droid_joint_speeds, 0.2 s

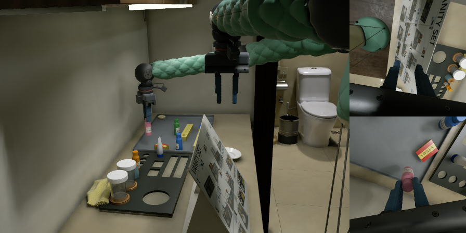R joints 58 61 -62 87 75 -88 -1, 814 -545 143, 0 0 -100, -39 92 0, 20. L joints 103 39 -96 128 100 -86 -16, 569 55 381, -1 0 -100, 97 -24 -1, 30. Torso joints 855. Base. Camera 740 921 620, -3 -95 -31, -100 5 -4

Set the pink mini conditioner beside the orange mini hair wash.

[0.10, -0.21, -0.12, 0.14, -0.06, -0.07, 0.47, 0.89, 0.01, 0.00, 0.00, 0.00, 0.01, 0.00, 0.00, 0.73, -0.005, 0.000, 0.000, 0.00]
